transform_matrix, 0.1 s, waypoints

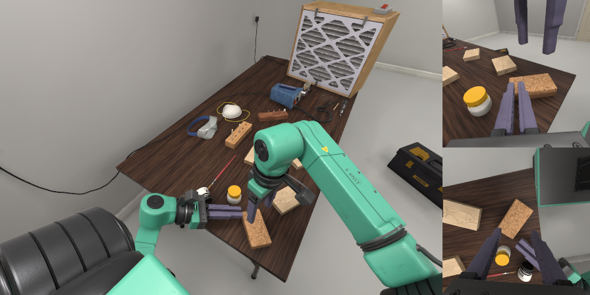R 383 148 124, 0 0 -100, -98 18 0, 54. L 374 208 59, 71 -63 -32, -66 -75 0, 6. Camera 116 53 606, 55 46 -70, 64 -77 0
right matrix: -0.181 -0.984 -0.002 0.383 -0.984 0.181 -0.001 0.148 0.001 0.001 -1.000 0.124; gripper: 0.054
left matrix: 0.237 -0.663 0.710 0.374 -0.215 -0.749 -0.627 0.208 0.947 -0.004 -0.321 0.059; gripper: 0.006

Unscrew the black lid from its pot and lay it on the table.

right matrix: -0.180 -0.984 -0.002 0.383 -0.984 0.180 -0.001 0.149 0.002 0.002 -1.000 0.124
left matrix: 0.263 -0.700 0.664 0.373 -0.287 -0.713 -0.639 0.215 0.921 -0.022 -0.389 0.063; gripper: 0.035
